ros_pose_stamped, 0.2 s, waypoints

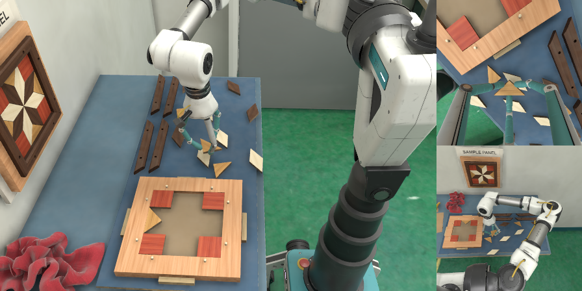R 411 -128 67, -6 -10 -99, 46 -88 6, 27, tips 0 -19 199, 17 10 199, -18 11 199. Base. Camera 336 621 799, 4 -72 -70, -100 -4 -2
pose: {position: {x: 0.4109, y: -0.1275, z: 0.0666}, orientation: {x: 0.970, y: 0.237, z: -0.043, w: 0.042}}
gripper: {position: 0.0270}
thumb: {thumb_x: 0.0000, thumb_y: -0.0190, thumb_z: 0.1988}
index: {index_x: 0.0171, index_y: 0.0099, index_z: 0.1989}
middle: {middle_x: -0.0180, middle_y: 0.0107, middle_z: 0.1991}
base: {forward: 0.0000, left: 0.0000, turn_left: 0.000}

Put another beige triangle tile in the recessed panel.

pose: {position: {x: 0.4287, y: -0.0649, z: 0.0660}, orientation: {x: 0.938, y: 0.341, z: -0.042, w: 0.051}}
gripper: {position: 0.0122}
thumb: {thumb_x: 0.0000, thumb_y: -0.0129, thumb_z: 0.1974}
index: {index_x: 0.0085, index_y: 0.0054, index_z: 0.1964}
middle: {middle_x: -0.0081, middle_y: 0.0048, middle_z: 0.1961}
base: {forward: 0.0000, left: 0.0001, turn_left: 0.000}
